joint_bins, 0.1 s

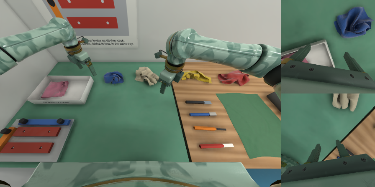R joints 95 35 -84 111 125 -114 63, 455 -123 932, 0 1 -100, 77 -64 -1, 50. L joints 98 42 -90 70 123 -106 31, 603 318 913, -1 0 -100, -52 -86 1, 110. Torso joints 267. Base. Head 0 55. Camera 168 0 1291, 57 0 -82, 0 -100 0

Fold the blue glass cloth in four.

128 128 128 128 128 128 128 117 128 122 129 124 128 127 123 254 128 128 128 128 128 128
